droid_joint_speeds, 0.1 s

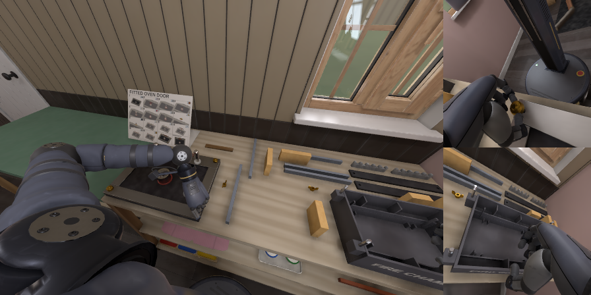R joints 6 73 3 132 55 -83 48, 440 -361 181, 0 0 -100, 99 -16 0, 18, tips 17 24 106, 17 70 107, 7 44 74, -10 40 66, -21 39 60. L joints 50 74 -72 121 108 -72 -86, 303 248 48, 0 0 -100, 55 83 0, 11, tips 17 -29 107, 18 -64 108, 6 -45 62, -11 -42 56, -22 -42 51. Torso joints 660. Base. Head 28 42. Camera 124 39 598, 66 35 -67, 47 -88 0

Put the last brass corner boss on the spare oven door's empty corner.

[0.00, 0.00, 0.00, 0.00, 0.00, 0.00, 0.00, 0.82, 0.000, 0.000, 0.000, 0.000, 0.000, 0.000, 0.000, 0.000, 0.000, 0.000, 0.000, 0.000, 0.000, 0.000, 0.000, -0.04, -0.03, -0.02, -0.04, -0.04, 0.04, -0.03, 1.00, 0.000, 0.000, 0.000, 0.000, 0.000, 0.000, 0.000, 0.000, 0.000, 0.000, 0.000, 0.000, 0.000, 0.000, 0.000, 0.000, 0.000, 0.000, 0.00, 0.00, 0.00]
